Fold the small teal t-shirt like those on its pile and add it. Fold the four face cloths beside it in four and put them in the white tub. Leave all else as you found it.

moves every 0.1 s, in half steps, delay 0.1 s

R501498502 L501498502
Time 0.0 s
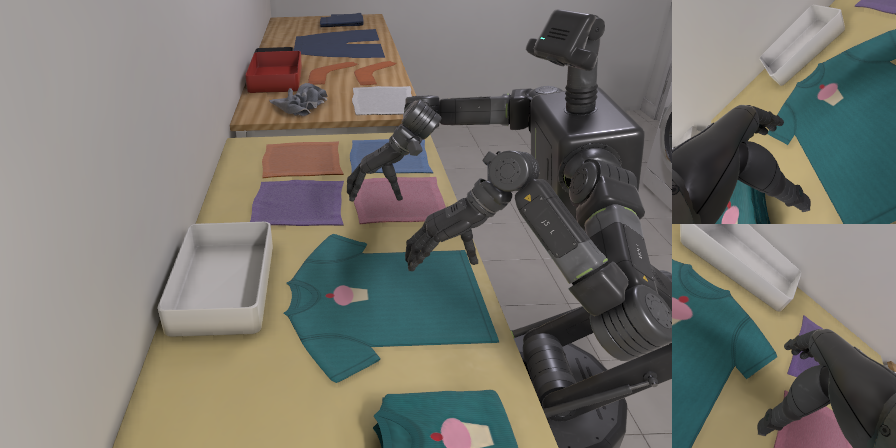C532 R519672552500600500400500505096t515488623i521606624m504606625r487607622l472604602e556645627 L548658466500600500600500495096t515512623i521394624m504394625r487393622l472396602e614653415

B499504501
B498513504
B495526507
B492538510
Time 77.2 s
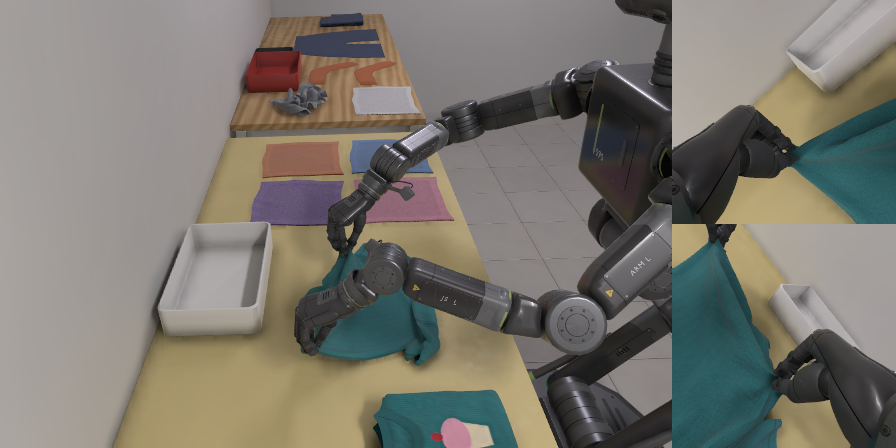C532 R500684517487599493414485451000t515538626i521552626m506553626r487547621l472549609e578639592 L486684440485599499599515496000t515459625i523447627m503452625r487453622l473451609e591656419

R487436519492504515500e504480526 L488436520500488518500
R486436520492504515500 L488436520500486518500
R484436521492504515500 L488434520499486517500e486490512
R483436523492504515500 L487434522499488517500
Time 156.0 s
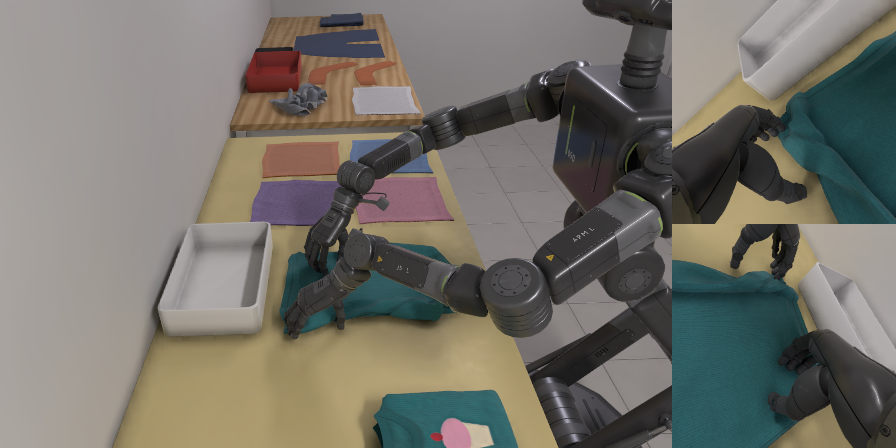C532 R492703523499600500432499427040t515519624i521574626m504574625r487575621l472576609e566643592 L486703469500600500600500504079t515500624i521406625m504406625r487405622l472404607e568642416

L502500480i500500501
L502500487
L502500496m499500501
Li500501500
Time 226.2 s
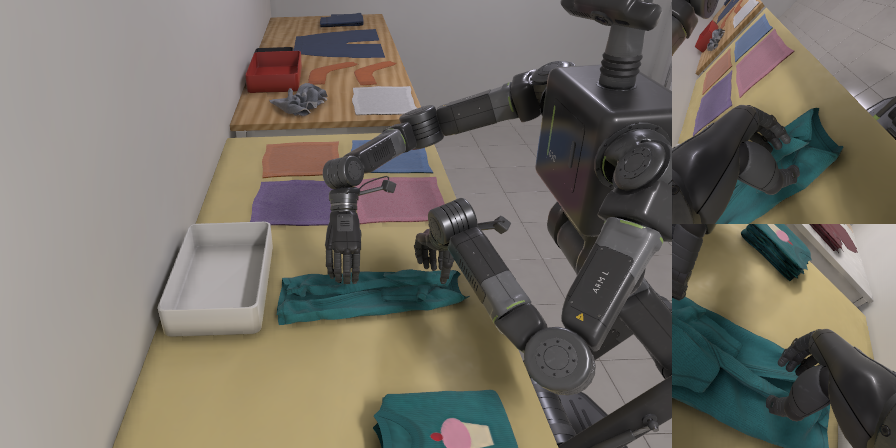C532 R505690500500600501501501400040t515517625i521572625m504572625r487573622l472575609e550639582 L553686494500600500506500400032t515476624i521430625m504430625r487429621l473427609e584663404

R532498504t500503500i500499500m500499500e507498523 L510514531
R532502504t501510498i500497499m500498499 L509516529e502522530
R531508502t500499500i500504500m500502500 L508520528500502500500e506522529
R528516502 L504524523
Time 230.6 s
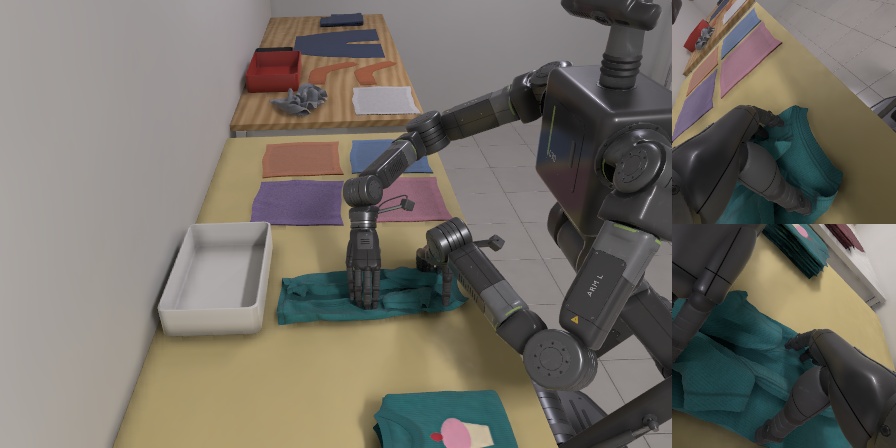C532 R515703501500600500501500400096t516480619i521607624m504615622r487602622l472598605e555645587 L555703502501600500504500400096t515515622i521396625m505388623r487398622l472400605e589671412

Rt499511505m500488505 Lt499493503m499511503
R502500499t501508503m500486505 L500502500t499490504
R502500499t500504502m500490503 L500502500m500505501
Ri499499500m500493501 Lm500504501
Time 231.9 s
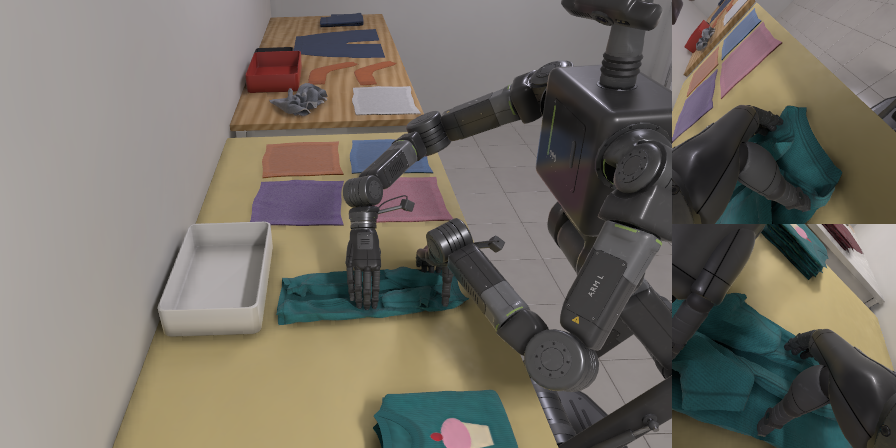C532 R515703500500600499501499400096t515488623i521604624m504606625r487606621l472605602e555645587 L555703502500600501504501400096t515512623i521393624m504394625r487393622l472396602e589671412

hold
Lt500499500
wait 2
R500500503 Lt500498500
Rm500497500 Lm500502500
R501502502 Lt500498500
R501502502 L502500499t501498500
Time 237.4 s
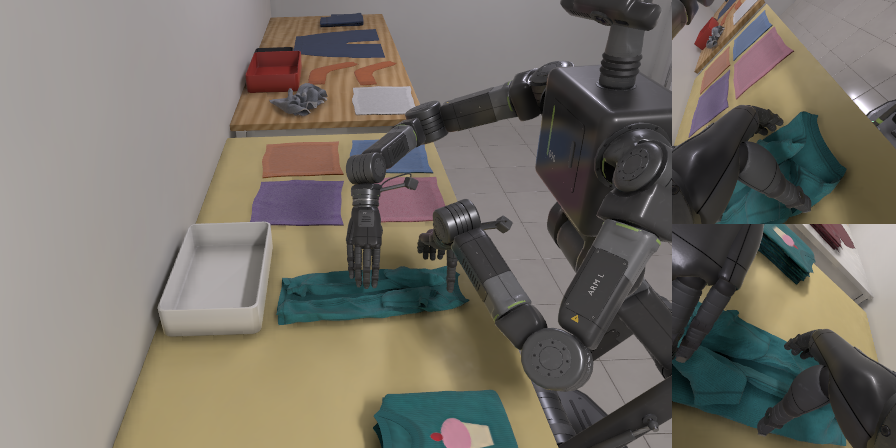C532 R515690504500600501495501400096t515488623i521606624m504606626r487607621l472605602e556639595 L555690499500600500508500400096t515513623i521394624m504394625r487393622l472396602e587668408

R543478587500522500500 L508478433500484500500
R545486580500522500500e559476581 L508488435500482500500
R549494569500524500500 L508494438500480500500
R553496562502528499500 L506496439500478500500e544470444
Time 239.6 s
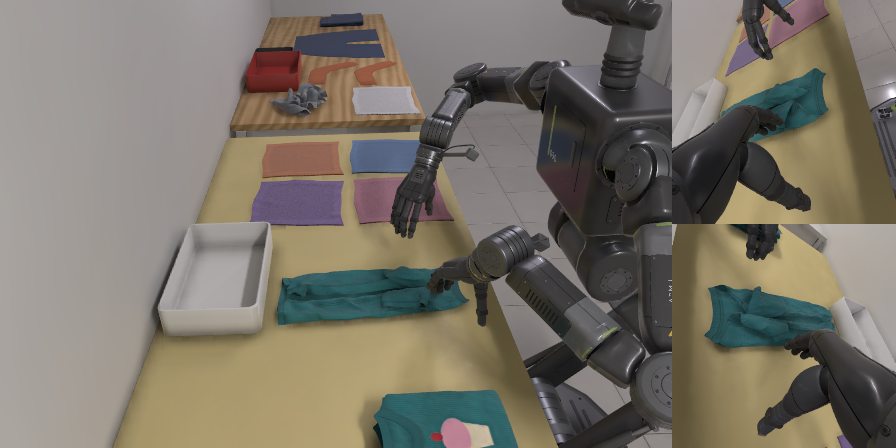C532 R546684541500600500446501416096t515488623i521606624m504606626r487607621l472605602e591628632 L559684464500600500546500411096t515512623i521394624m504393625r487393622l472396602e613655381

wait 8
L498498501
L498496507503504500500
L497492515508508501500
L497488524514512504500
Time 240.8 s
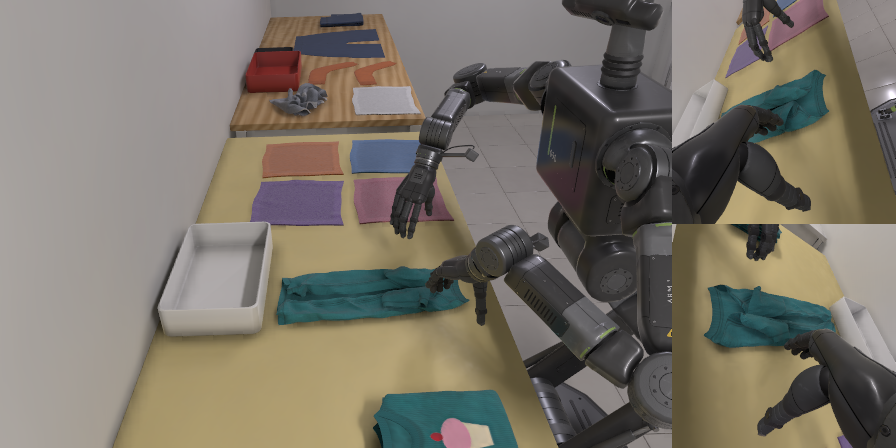C532 R546684541500600500446501416096t515488623i521606624m504606626r487607621l472605602e591628632 L559684465500600501544501410096t515512623i521394624m504393625r487393622l472396602e613655382

L493482532520516504500e491502502
L491476539524518506500e489502502
L489468546529520509500e487502506
L488460550536520511500e488506508
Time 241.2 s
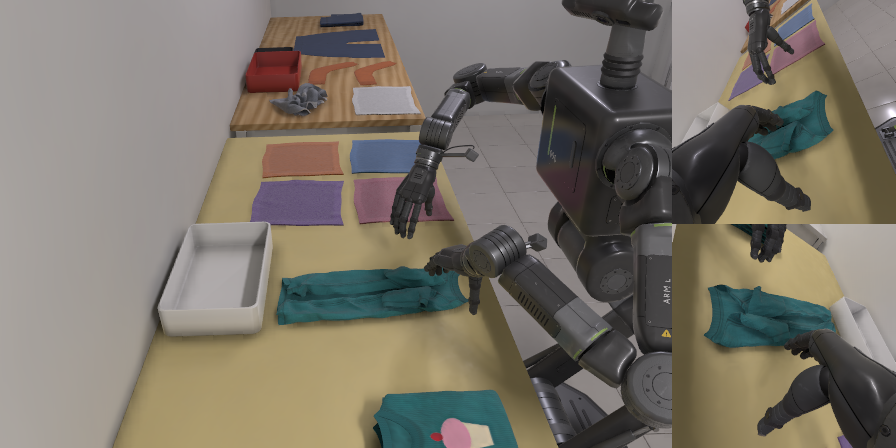C532 R546684541500600500446501416096t515488623i521606624m504606626r487607621l472605602e591628632 L558680472497599515534515407096t515512623i521394624m504393625r487393622l472396602e611656383

L482450552541520515500e485506507
L475442553544518518500e482506510
L466430553549514521500e479506513
L457420548551508522500e478506514
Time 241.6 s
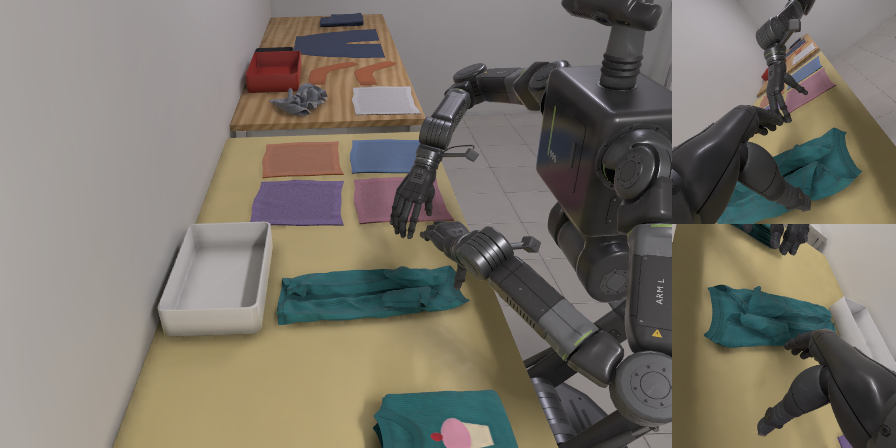C532 R546684541500600500446501416096t515488623i521606624m504606626r487607621l472605602e591628632 L553669484490590543518544412096t515512623i521394624m504393625r487393622l472396602e608657384

L446412541553500525500e476508515
L432406532553490525500e475506514
L419406519555482524500e473506515
L406408504551472522500e472506516
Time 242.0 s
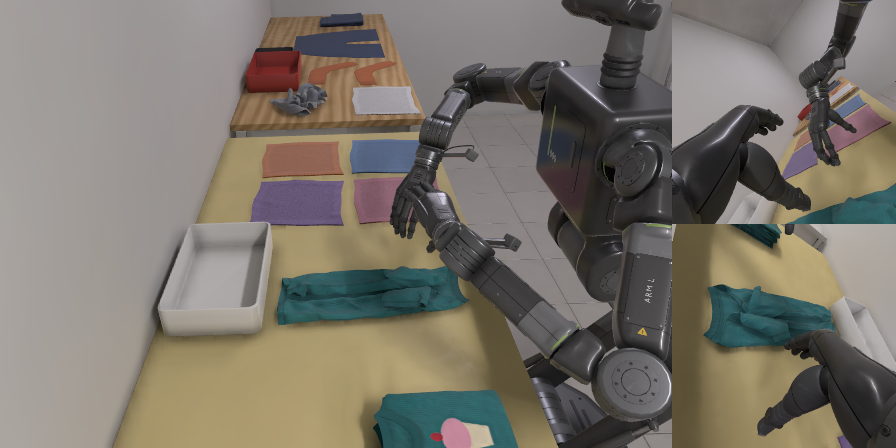C532 R546685541500600500446501416096t515488623i521606624m504606626r487607621l472605602e591628632 L543653492478569569509572431096t515512623i521394624m504393625r487393622l472396602e603658387

L393416489545464519500e472506519
L384428475540456513500e472504519
L375444462533450508500e469502519
L371464450524444500500e467502520
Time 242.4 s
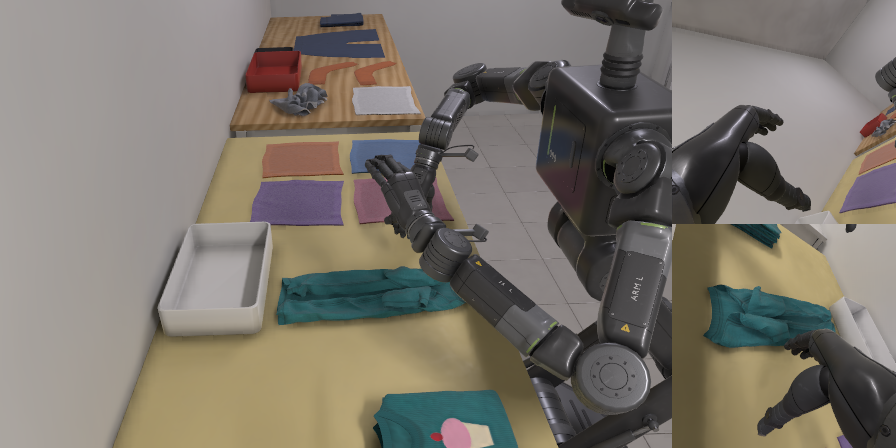C532 R546684541500600500446501416096t515488623i521606624m504606626r487607621l472605602e591628632 L518633491449538577512592463096t515512623i521394624m504393625r487393622l472396602e596659390

L371490445513442491500e467502520
L377512442504442483500e469500522
L389538445495446475500e469498522
L403556448487452466500e467496520
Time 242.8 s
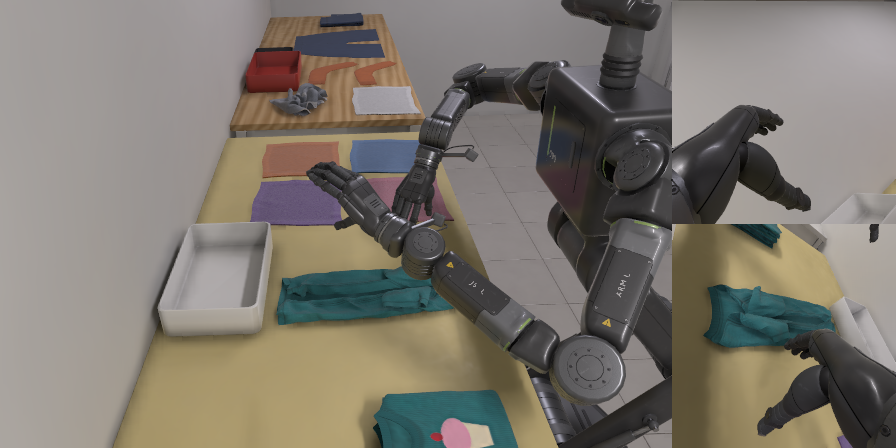C532 R546684541500600500446501416096t515488623i521606624m504606626r487607621l472605602e591628632 L491633479426538556530593478096t515512623i521394624m504393625r487393622l472396602e589658394

L420568455482462460500e464492520
R502498499 L437576467477472454500e462486520
L455580478474480451500e462484520
L474580488473488450500e462482520
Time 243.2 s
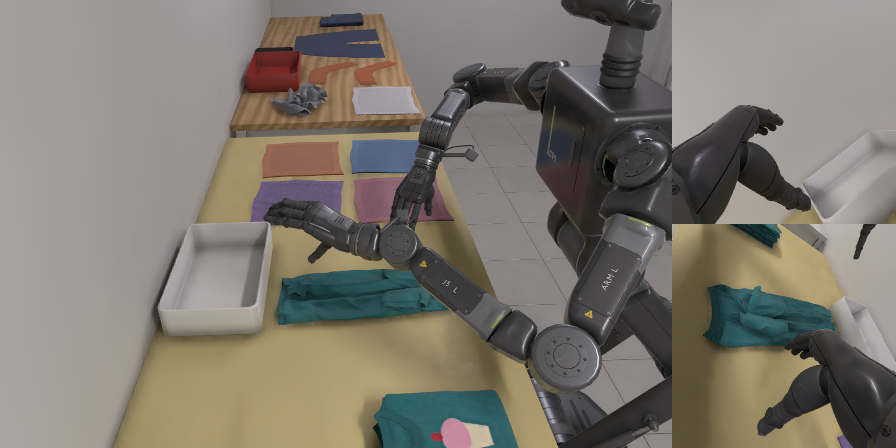C532 R546684541500600500446501416096t515488623i521606624m504606626r487607621l472605602e591628632 L476648469430564531560577478096t515512623i521394624m504393625r487393622l472396602e582656398

L492578497471496451500e463482518
L506566500473504452500e465478517
L515556505475510453500e465476514
L523544509479514457500e466474513
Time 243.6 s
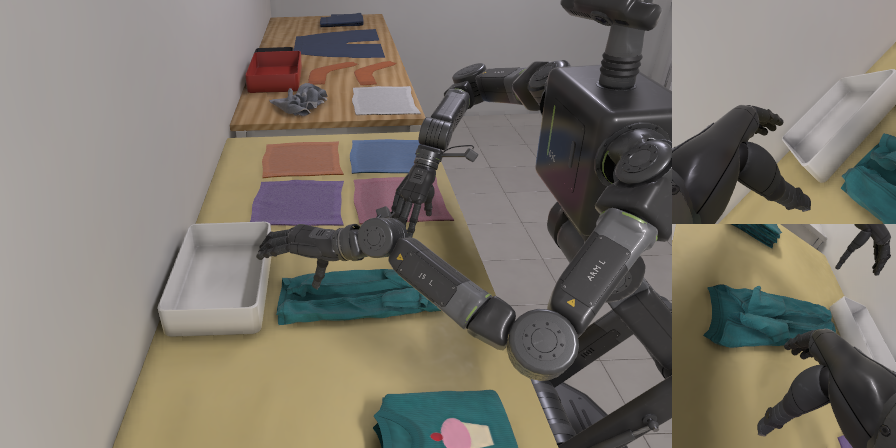C532 R546685541501600500446501416096t515488623i521606624m504606626r487607621l472605602e591628632 L475664468456588515582547467096t515512623i521394624m504393625r487393622l472396602e575653402

L530536511481516459500e469474513
L532526510483518465500e474474512
L532518510486518468500e476478512
L531514508488518474500
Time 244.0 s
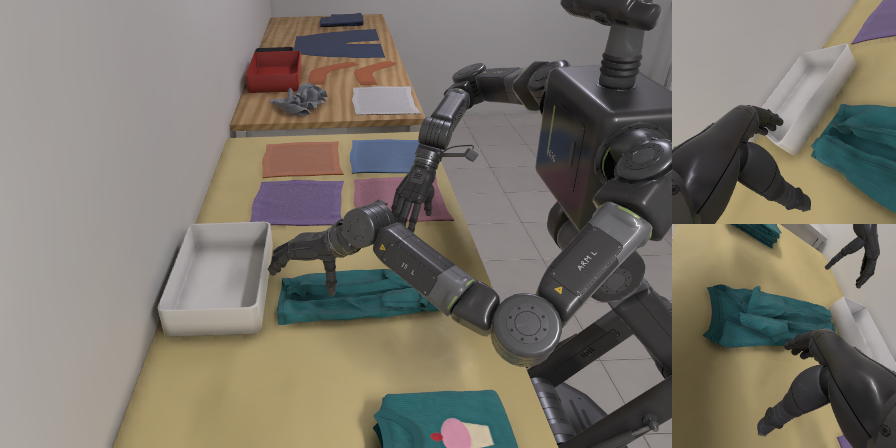C532 R546684541500600500446501416096t515488623i521606624m504606626r487607621l472605602e591628632 L482672470482598506586518453096t515512623i521394624m504393625r487393622l472396602e569648405

L528506505490516479500
L524502503493512482500
L518500503494510487500
L511500501498506491500
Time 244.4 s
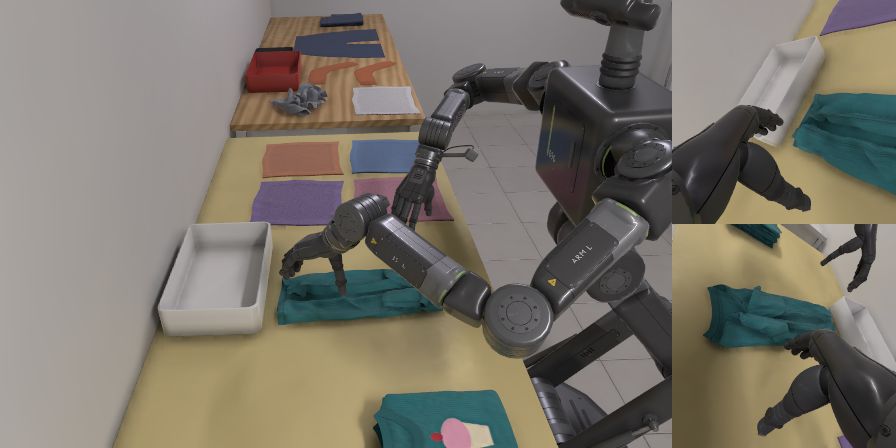C532 R546685541501600500446501416096t515488623i521606624m504606626r487607621l472605602e591628632 L487674471496600501583504444096t515512623i521394624m504393625r487393622l472396602e565645406

L506498500
hold
L502498499500500500500
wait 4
L504496499
hold
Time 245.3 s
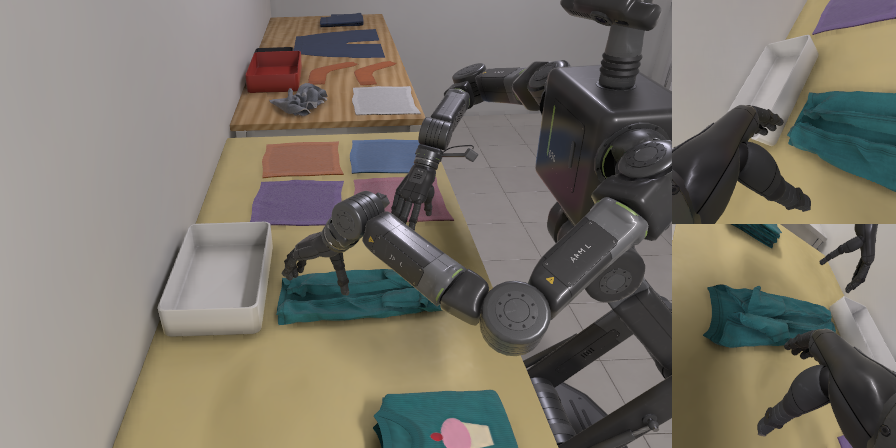C532 R546685541501600500446501416096t515488623i521606624m504606626r487607621l472605602e591628632 L488674471500600500581500442096t515512623i521394624m504393625r487393622l472396602e565644407

hold
hold
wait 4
R488496492500502500500t500509501i500490501m500494499r500494500l500496502 L502498499t500489502i500511502m500506500r500505500l500504502
R471492485500504500500t500515501i500485501m500489499r500488500l500492504 L499498498t500483502i500517502m500511500r500511500l500508504
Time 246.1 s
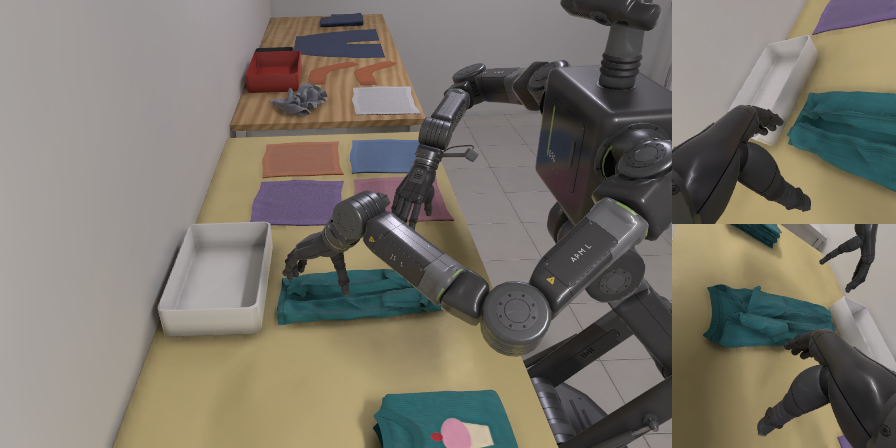C532 R545685541501600500446501416096t515488623i521605624m504606626r487606621l472605602e591628632 L489674471500600500581500442096t515512623i521394624m504393625r487394622l472396602e565644407

R455490478500506500500i500485501m500489500r500487500l500492504 L497500500t500483501i500516501m500512500r500511500l500508504
R447490475500508500500t500509501i500488500m500488500r500487500 L496500501t500488500i500512500m500512500r500511500
R440490473500508500500t500506500i500488500m500487500r500487500l500495503 L496500501t499489500i500511500m500512500r500511500l500506503
R436490471500508503500t500508499i500488500m500488500r500487500l500491503 L493500501t499487500i500512500m500512500r500511500l500509503
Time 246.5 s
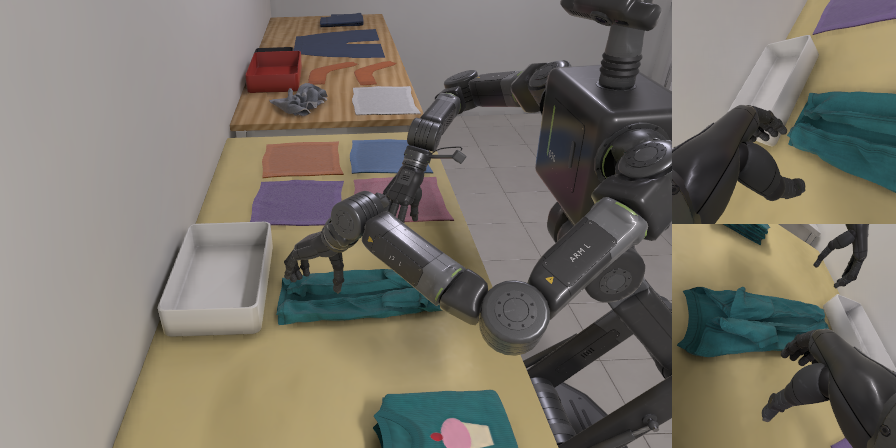C532 R536683537501600500442501418071t515504627i521587625m504592625r487591621l472596606e585631627 L488674472500600500581500442067t516493624i521413625m504408625r487407622l472404607e564644407

R437490470500508503500t500500498i500488500m500488500r500488500l500488503 L493502501t500486500i500512500m500512500r500511500l500514502
R437492470500510500500t500504499i500488500m500488500r500488500l500490501 L493504504t500489500i500512500m500512500r500512500l500514501
R437494470500510500500t500508500i500495500m500488500r500488500l500493499 L493504504t500492500i500505500m500512500r500512500l500511500
R438496471501508502500t500511500i500495500m500490500r500495500e455506460 L493506504t500499500i500505500m500511500r500512500l500511500
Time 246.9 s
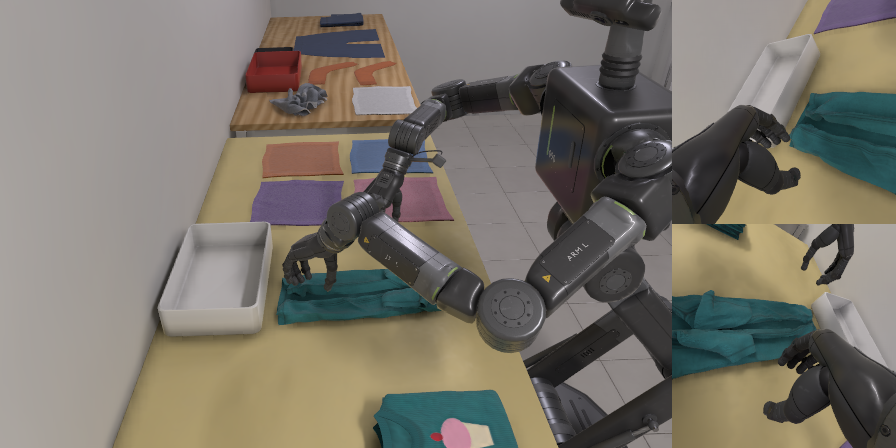C532 R523682531501600500437501422051t515508624i521572625m504577625r487575621l473582611e575634620 L486675472500600500581500442038t515479625i521428626m504423625r487422622l472420609e564644408

R438494471500508503500t500511500i500497500m500495500r500496500l500493499e458502460 L491506505t500498500m500505500r500506500l500505500
R438494471500508503500t500511500m500497500l500496500 L491506505t500498499i500503499m500500499r500504500l500505500
R440496473498510501500t500504499i500497499l500493500 L491506505t501485497i500509498m500502499
R440498473500510500500t501515497i500491498m500494499l500495500 L490508506t500499500i500501500m500501500
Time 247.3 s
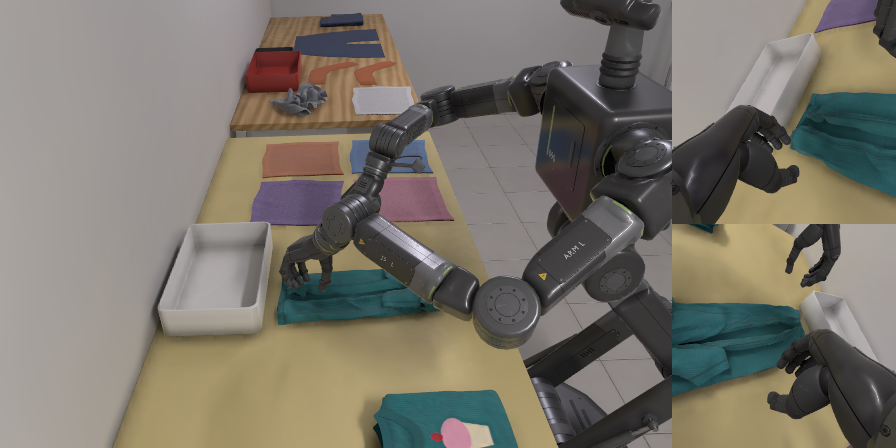C532 R510681525500600500433500426032t515522625i521568625m504569625r487570621l473575609e566636612 L484677473500600500581500442030t515475624i521432625m504430625r487430622l472428609e563644410

R441498474500508500500t500503500i500501500m500499500 L490508506t501491498i500505499m500504500
R440498473501508502500t500509498i500497499m500498499 L490508506t500506501i500496501m500501501
R440500473500508503500t499496501i500505501m500503500 L490510506
R441504474500506503500 L488514508
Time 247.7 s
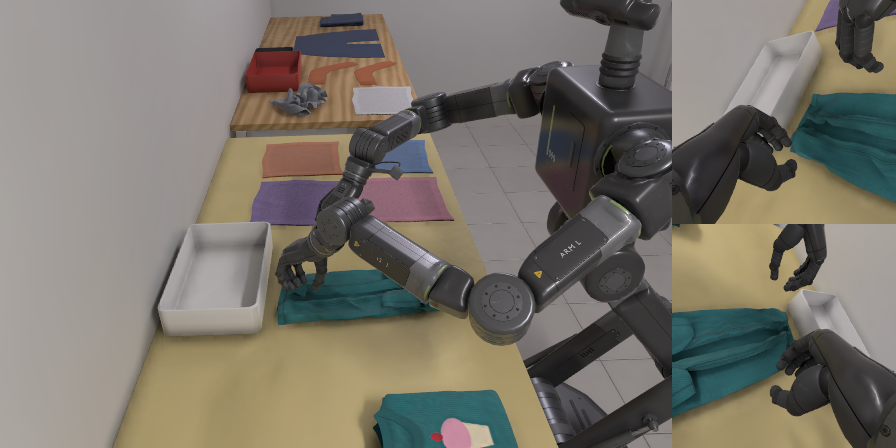C532 R498682519501600500429501430021t515530623i521565624m504566625r487569621l473571609e559637602 L481679474500600500581500442021t515470623i521435625m504432625r487431622l472429609e561644413

R444512474500506500500m500502501 L487522509
R444518474500506500500t500498501 L485526510
R443526473 L485532513
R442528476500504503500 L485534513
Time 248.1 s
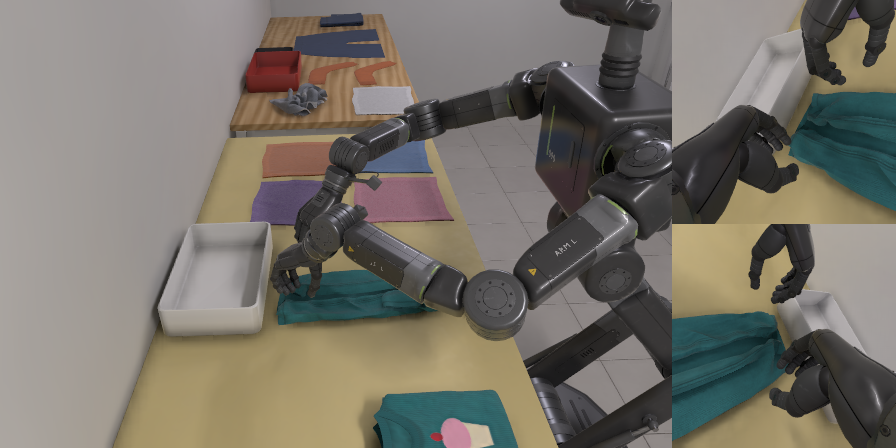C532 R486685514501600500426501433028t515525624i521568625m504569625r487569621l473571609e554638592 L478684476500600500581500442027t515474624i521432625m504432626r487431622l472429609e560645416

R449530478500504503500 L485534513
R458526481500504503500 L486530512
R467522486501504502500 L489524509
R475514490 L495518507
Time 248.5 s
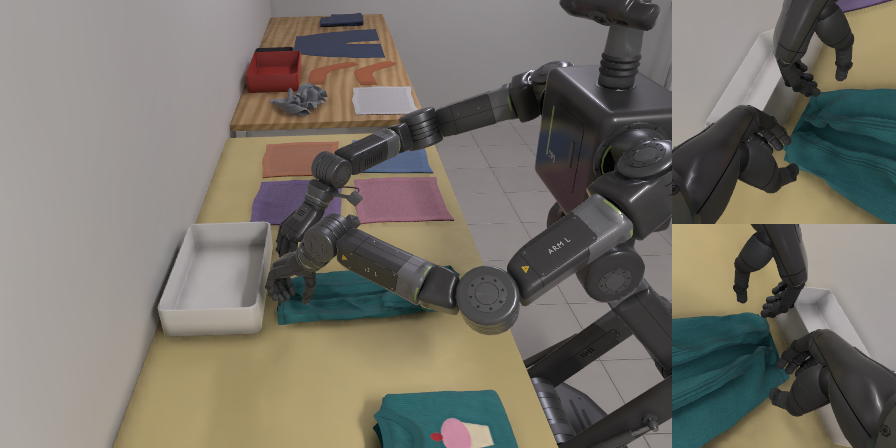C532 R476691510500600500424500435028t515525624i521568625m504569625r487569621l473571609e550639581 L475691479501600500581500442027t515474624i521432625m504432626r487431622l472429609e559647421

R488506495 L498508504
hold
R503498500
hold
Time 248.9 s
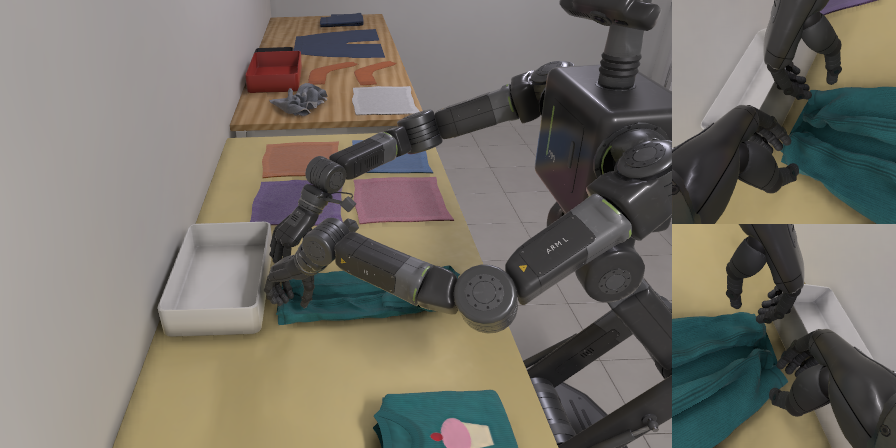C532 R473693509500600501424501435028t515525624i521568625m504569625r487569621l473571609e549639577 L474693479500600500581500442027t515474624i521432625m504432626r487431622l472429609e559647423

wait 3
R503496500
hold
R503496500
hold
hold
R510498499498500501500e501498510 L510498502500500503500
R518498500 L520498504
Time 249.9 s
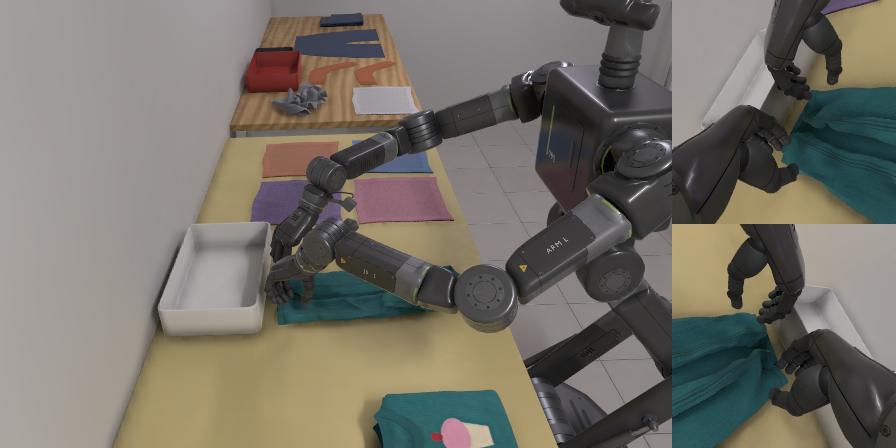C532 R473692509500600500424500435028t515525624i521568625m504569625r487569621l473571609e549639577 L474693479500600500581500442027t515474624i521432625m504432626r487431622l472429609e559647423

R525502502498502504500 L526502506498500504500
R527502504 L526502506500500506500
R524508503498500504500 L524506506
R516508500500500506500 L518508503501502504500
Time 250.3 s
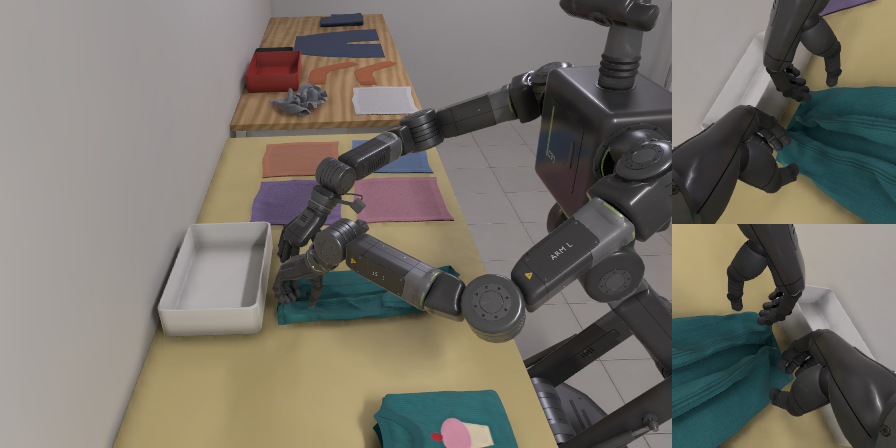C532 R477693509498600500423498436028t515525624i521568625m504569625r487569621l473571609e550640581 L478693481497600500581503442027t515474624i521432625m504432626r487431622l472429609e561650420

R510518499 L511518501
R508522501500500503500 L507524499500500503500
R506522500 L506520500
R503514500 L504514502
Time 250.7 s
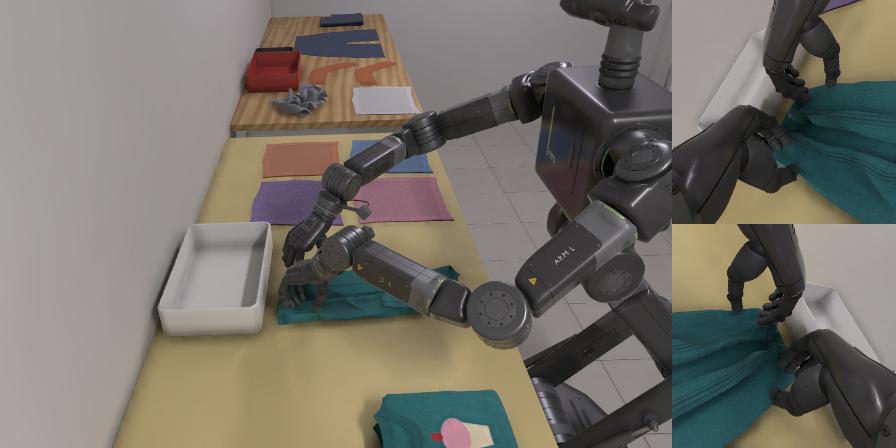C532 R479696509495600499423496436028t515525624i521568625m504569625r487569621l473571609e552643583 L480697481495600500581504441027t515474624i521432625m504432626r487431622l472429609e564652419

R503506500 L503506500
hold
L502498499
hold
hold
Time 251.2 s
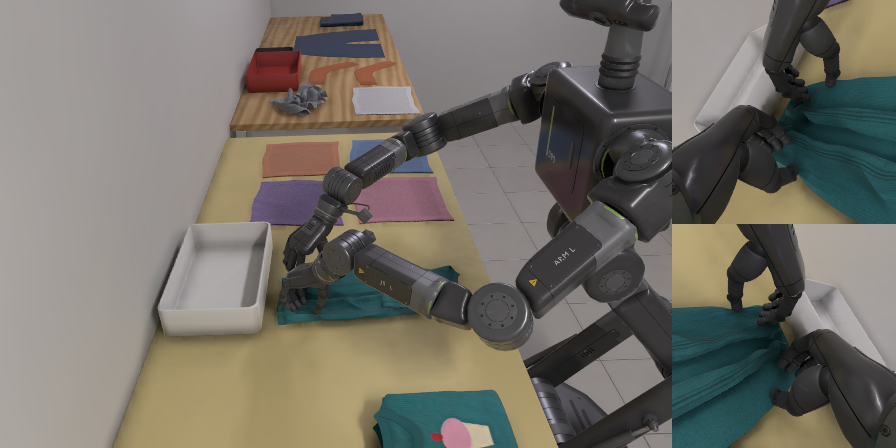C532 R479699509495600499423496436028t515525624i521568625m504569625r487569621l473571609e553644583 L480699481495600500581504441027t515474624i521432625m504432626r487431622l472429609e564653419

hold
R500500500
R500506500 L501506502
R502512499 L501514502
R503516500 L503518500
R503514500 L502514499
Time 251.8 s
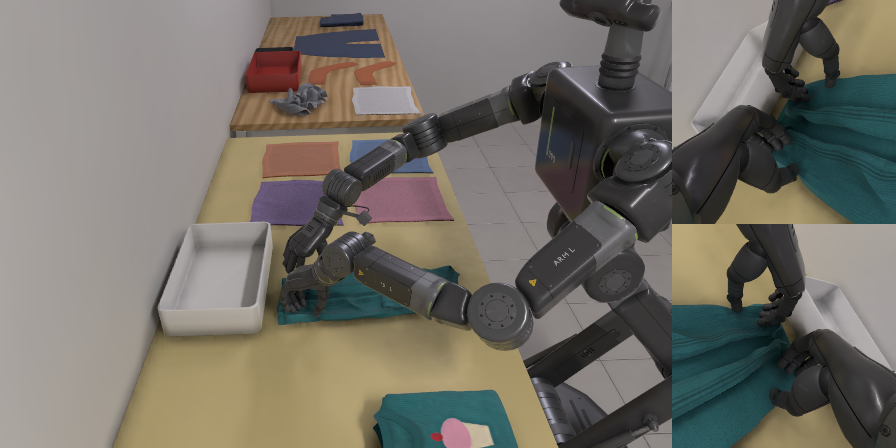C532 R479701509495600499423496436028t515525624i521568625m504569625r487569621l473571609e553644582 L480701481495600500581504441027t515474624i521432625m504432626r487431622l472429609e564654420

R503508500 L502508499
R503504500 L503504500
R506502500 L506502500m500499500
R508502501 L508502501
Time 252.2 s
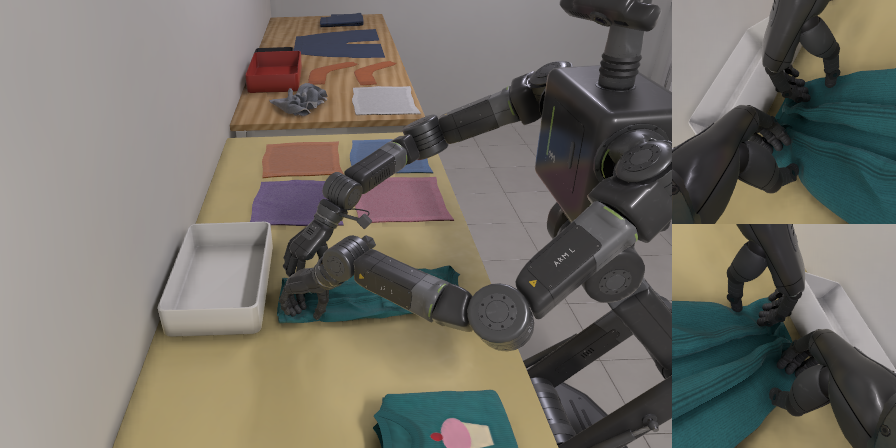C532 R479702509495600499423495436027t515526624i521568625m504569625r487569621l473571609e553645582 L480702481495600500581504441027t515474624i521432625m504432625r487431622l472429609e565655420

R514502501t501499500 L513502500t500501501
R518502500 L518502500
R523502502t501498500 L521502500498500501500i501500500
R523502502 L521502500
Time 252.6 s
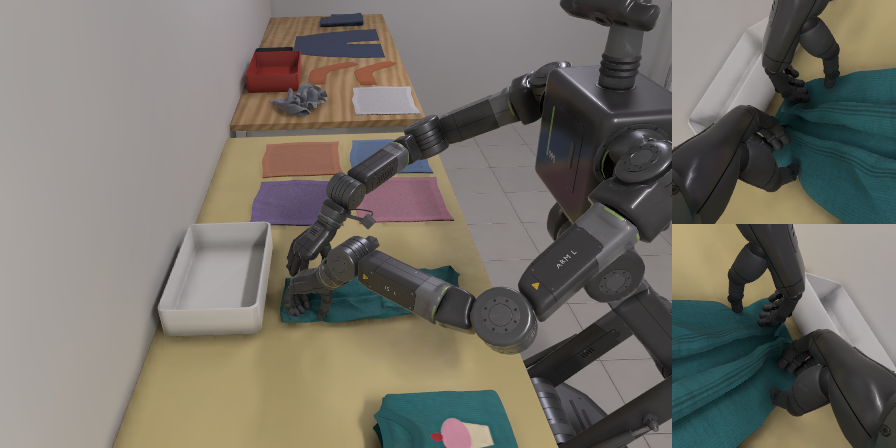C532 R482702509495600499424495436027t515527624i521568625m504569625r487569621l473571609e554646583 L483703481494600500581505441027t515474625i521432625m504432625r487431622l472429609e566655419

R523502502 L521502500
R521500500t501497501 L521502500t500502500
R523502502 L523502499
R523502502 L523502499
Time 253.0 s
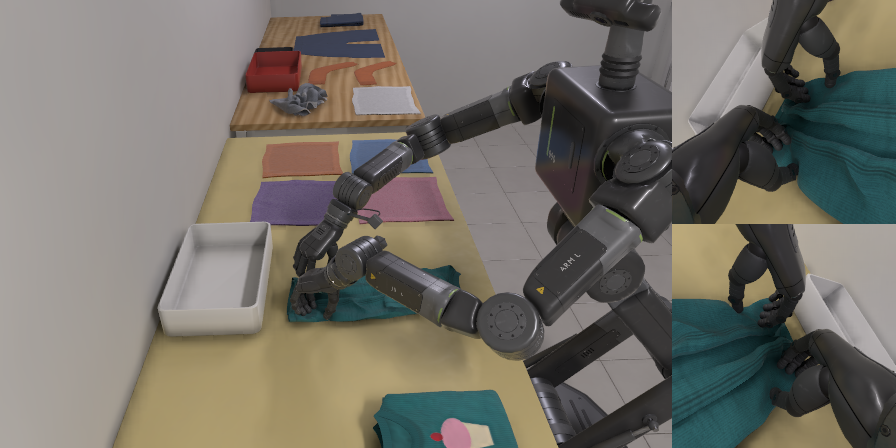C532 R485702509495600499423495436028t515526624i521568625m504569625r487569621l473571609e555647586 L486703481494600500581505441027t515474624i521432625m504432625r487431622l472429609e568657417

R523502502 L523502502
R520502502 L520502502
R514502501 L514502501i499500500
R508502501500500500500 Lt501502500
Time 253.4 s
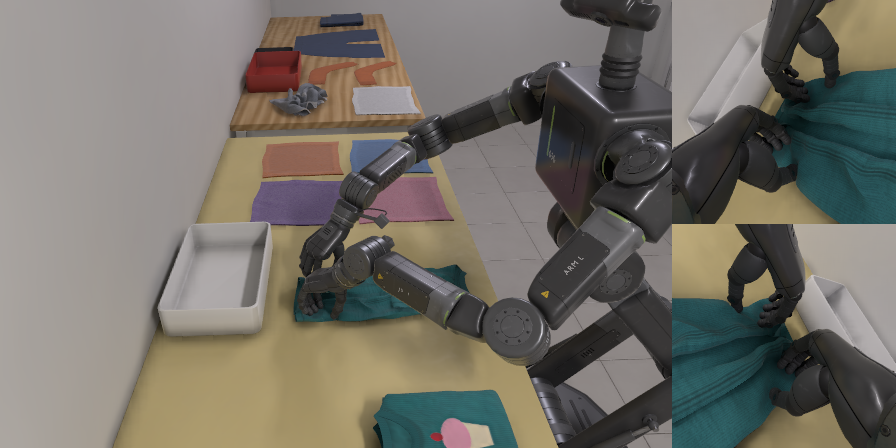C532 R489702509495600499424495436028t515526624i521568625m504569625r487569621l473571609e557648588 L490703481494600500581505441028t515474624i521432625m504432625r487431622l472429609e570658415

Rm500499499 L504502499
Rt501497500
Rm500499500
Rm500500501
Rm500501501
R501500502t501498501 L502498499i501501500m500499499
R501492502 L502490499500500497500t501502501
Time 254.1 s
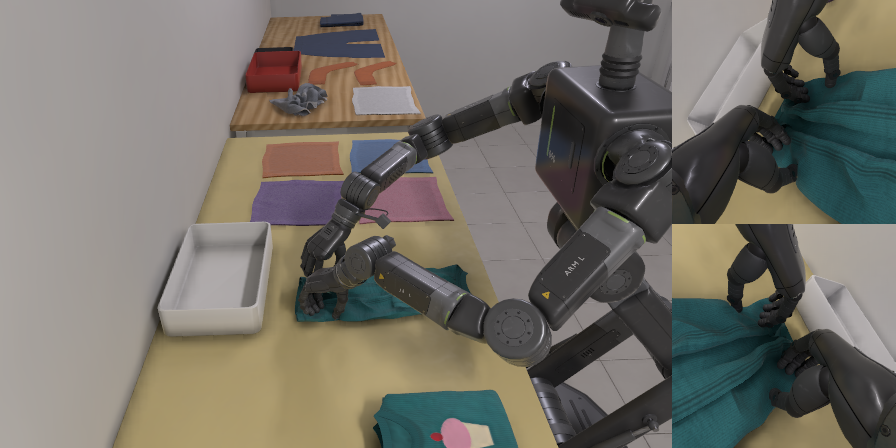C532 R489702509495600499424495436028t515525624i521568625m504568625r487569621l473571609e557648588 L490703481494600500581505441028t515475624i521431625m504432625r487431622l472429609e570658415

R501482502502500499500 L502482499
R500474503 L499472498m500498500r500501500
R498470501t500501500 L497468500500500497500t500494499i500503500m500501501r500506500l500506500
R496472501500500497500 L496472498t500488497i499505499m500502500
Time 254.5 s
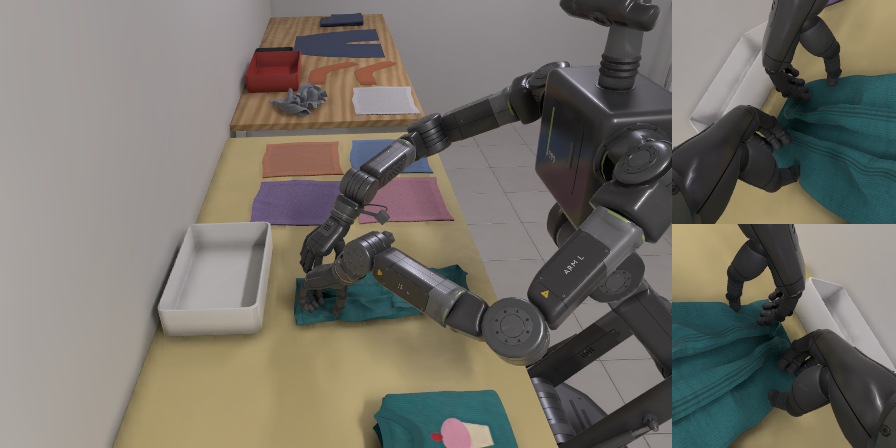C532 R489699509495600500424496436030t516523625i521568625m504568626r487569621l473571609e556647588 L490699481495600500581504441030t516477625i521432625m504430624r487432622l472429609e570657414

R492478499t499502499 L492478499500500497500t499499500i500499500m500502501r500499500l500499500
R483482499499500496500 L486482499500500497500i500497500
R479486497500498497500 L480484501502500496500
R476490500500500497500 L476488500500500494500
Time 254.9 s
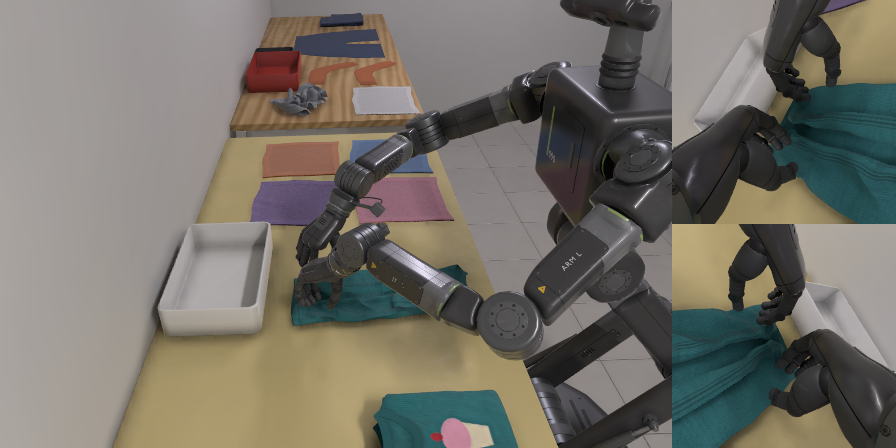C532 R487695509498600500424498436028t515525624i521568625m504568626r487569621l473571609e555644587 L488695481498600500581502441026t515473625i521432625m504432626r487432622l472430609e567655415

R477492498500500497500 L474492501t500501500
R480494498500500497500 L479496500
R486496499 L484496500
R494498500
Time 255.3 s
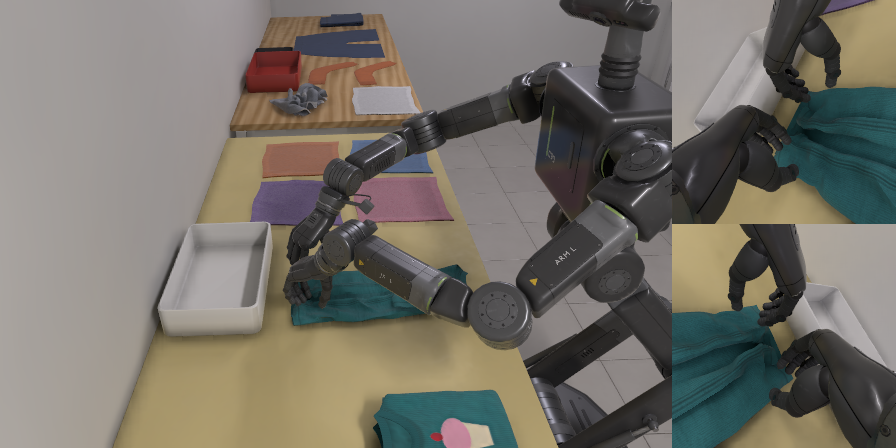C532 R482694509500600500424500435028t515525624i521568625m504568626r487569621l473571609e552643584 L483694481500600500581500441028t515475625i521432625m504432626r487432622l472429609e564652418

L501496502500500500500
L503498500
hold
Ri500499500m500498500r500499500l500498500 Lt500498500i500501500m500501500r500501500l500501500
R497498500t500504500i500498500r500498500 L496498498i500502500
R492500499t500500501i500499500r500499500l500499500 L490500498
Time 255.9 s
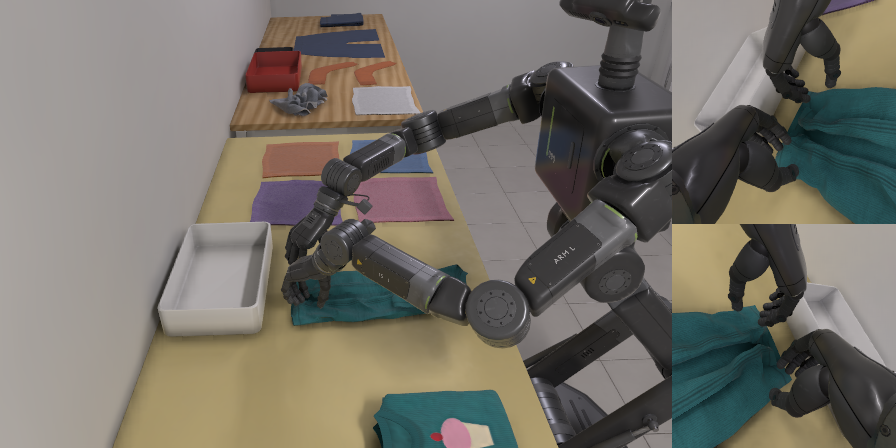C532 R481694509500600500424500435028t515525624i521568625m504568626r487569621l473571609e552642583 L482694481500600500581500441028t515475625i521432625m504432626r487432622l472429609e563652419

R487502498t501505499i500498499m500498499r500499500 L487504498
R489506499t500499500i500500501m500500499 L489508499
R494510500i500500501m500501500 L494512500
R500516500t500498501i500501501 L500516500
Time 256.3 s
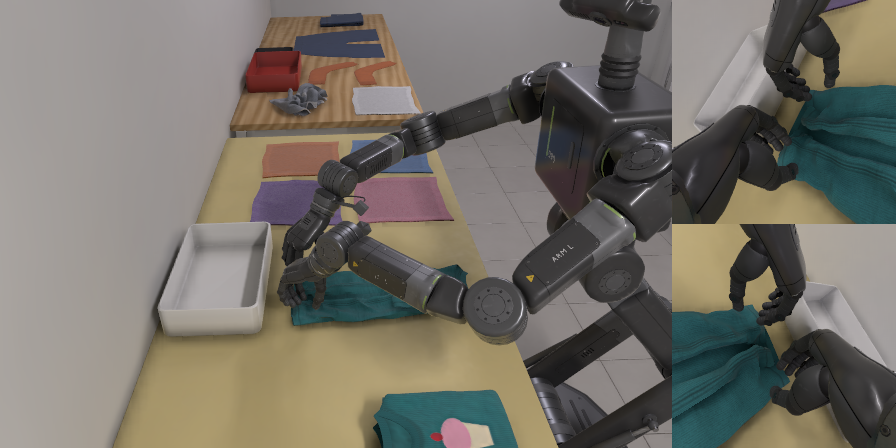C532 R479695509500600500424500435022t515529624i521566625m504566625r487568621l472569609e551642581 L480696480500600500581500441025t515473625i521433625m504433626r487432622l472430609e562651420

R503518500 L503518500
R503516500 L503514500
L501508502
hold
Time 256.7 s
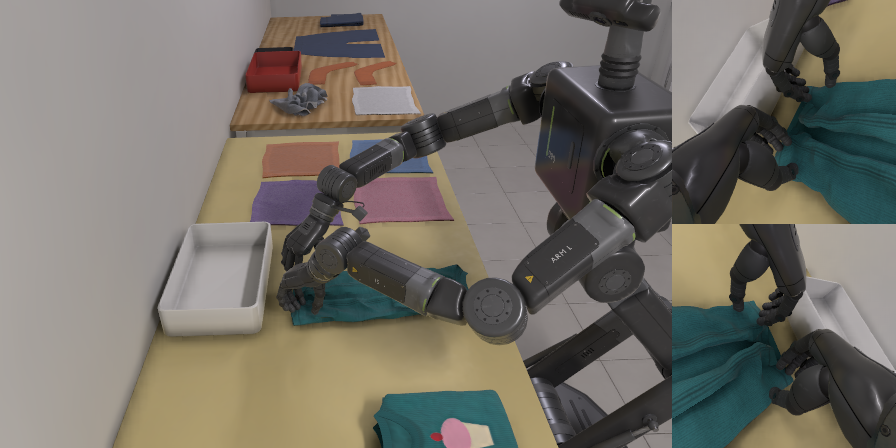C532 R479699509500600500424500435025t515527625i521567626m504567625r487567621l472569609e552644580 L480699481500600500581500441024t515473625i521433625m504433626r487432622l472430609e563653421

hold
L503498500500498500500
hold
hold
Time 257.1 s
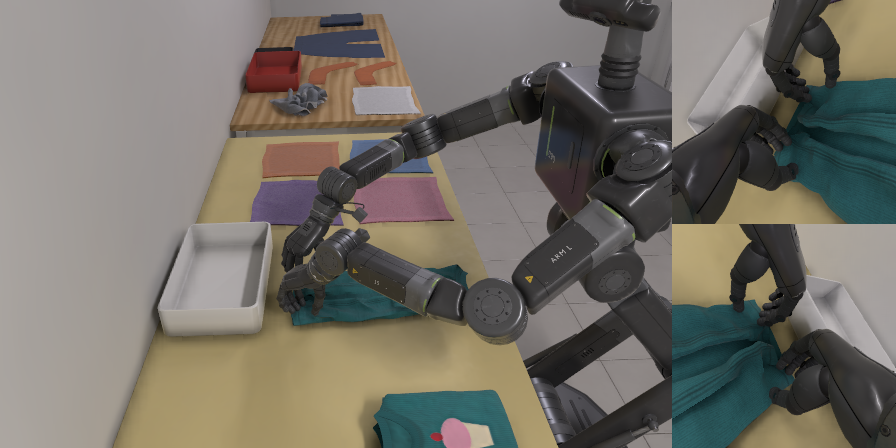C532 R479699509500600500424500435025t515527625i521567626m504567625r487567621l472569609e552644580 L480700481500600500581500442024t515473625i521433625m504433626r487432622l472430609e563653421

L502496499
R500502500 L502500499
R500510500 L502508499
R503516500 L503518500
R503518500 L503520500
R503516500 L501514502
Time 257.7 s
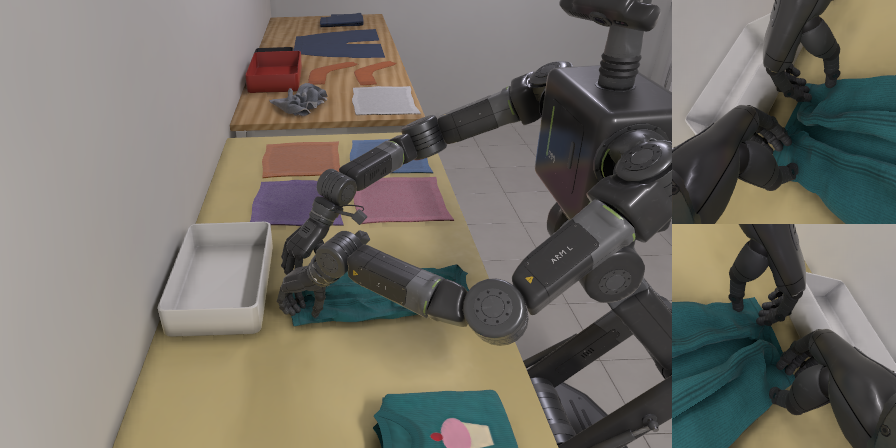C532 R479701509500600500424500435025t515527625i521567626m504567625r487567621l472569609e552645580 L480702481500600500581500442024t515473625i521433625m504433626r487432622l472430609e563654422

R503512500 L500510500
R503510500 L502510499
R503510500 Lt501500499
Rt500500499 Li500498501
